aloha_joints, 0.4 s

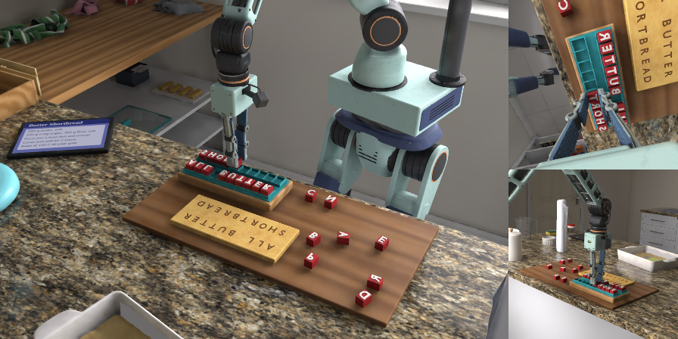R joints 50 34 50 114 -35 48 -83, 462 -76 76, 0 0 -100, 97 23 0, 23. Torso joints 417. Base. Camera 1244 753 785, -59 -59 -55, -70 72 -2
[0.875, 0.596, 0.879, 1.988, -0.618, 0.846, -1.450, 0.17, 0.417, 0.000, 0.000, 0.000]

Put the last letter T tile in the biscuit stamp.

[0.858, 0.614, 0.858, 1.992, -0.639, 0.824, -1.434, 0.13, 0.417, 0.000, 0.000, 0.000]
